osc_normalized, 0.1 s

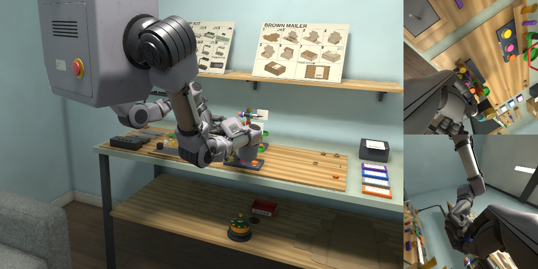R 620 59 951, 69 63 -35, -11 57 81, 8, tips 14 34 125, 21 56 126, 5 59 126, -11 40 66, -27 38 59. L 654 61 957, 41 -91 -2, 1 -1 100, 0, tips 16 -41 123, 21 -50 125, 5 -52 125, -12 -43 56, -28 -40 51. Base. Camera -492 -821 1377, 70 65 -30, 68 -73 2

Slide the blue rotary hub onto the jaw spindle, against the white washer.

[0.000, 0.000, 0.000, 0.000, 0.000, 0.000, 1.00, 0.005, 0.033, -0.012, -0.006, -0.019, -0.007, 0.000, -0.014, -0.007, 0.000, 0.000, -0.013, 0.000, 0.000, -0.013, 0.000, 0.000, 0.000, 0.000, 0.000, 0.000, 0.99, 0.000, 0.000, 0.000, 0.000, 0.000, 0.000, 0.000, 0.000, 0.000, 0.000, 0.000, 0.000, 0.000, 0.000, 0.000, 0.000, 0.000, 0.000]
